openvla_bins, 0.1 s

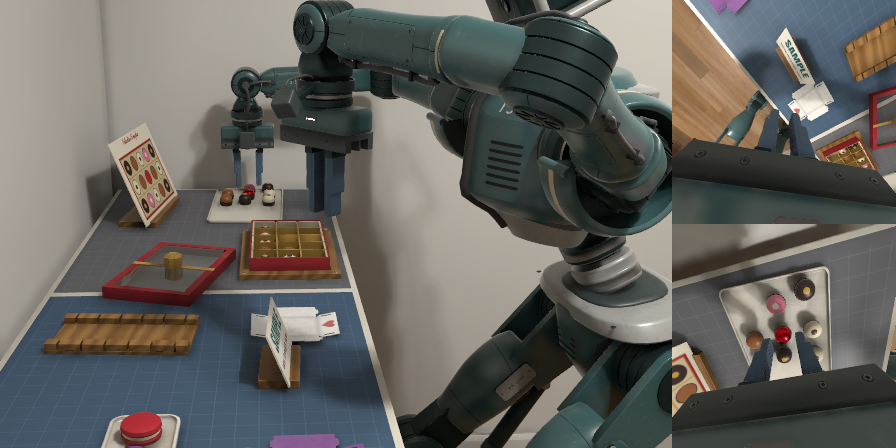R -189 -97 1714, -1 95 31, 100 -2 8, 32. L -13 -25 964, -1 96 29, -72 -21 66, 16. Base. Camera 467, 2 -95 -30

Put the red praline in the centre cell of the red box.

127 134 130 128 128 128 67 128 128 128 128 128 128 37 128 128 128
